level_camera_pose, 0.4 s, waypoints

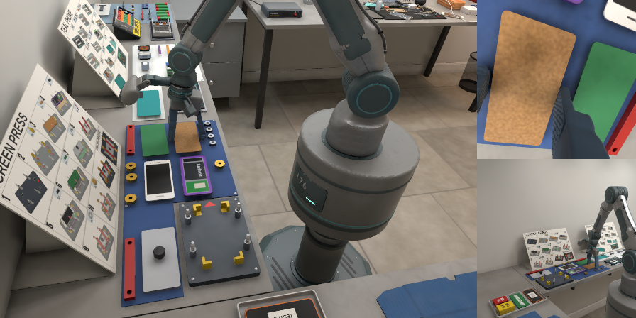R -150 640 859, -16 99 -3, -96 -17 -22, 75. Base. Camera 657, 4 64 77, 100 -6 0
R463660465484599497404483478075 B500500500

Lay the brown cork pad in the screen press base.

R463658465483599497404483478068
